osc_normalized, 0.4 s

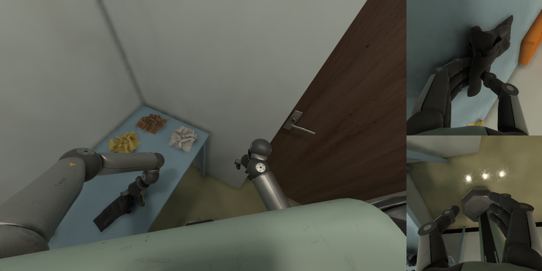R 382 -272 935, 2 0 -100, -65 -76 -1, 57, tips 0 -38 145, 23 36 147, 0 36 147, -23 36 147. L 375 350 825, -14 68 -72, -13 71 70, 13, tips 0 17 146, 23 -12 147, 0 -14 147, -23 -13 146. Base. Head -9 54. Camera 127 -13 1657, 57 -9 -81, -15 -99 0

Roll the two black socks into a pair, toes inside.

[-0.001, 0.005, 0.002, 0.000, 0.000, 0.000, 0.09, 0.000, 0.000, 0.000, 0.000, 0.000, 0.000, 0.000, 0.000, 0.000, 0.000, 0.000, 0.000, -0.001, 0.005, -0.002, 0.000, 0.000, 0.000, 1.00, 0.000, 0.020, 0.000, 0.000, 0.031, 0.000, 0.000, 0.023, -0.001, 0.000, 0.033, 0.005, 0.000, 0.000, 0.000, 0.000, 0.000]
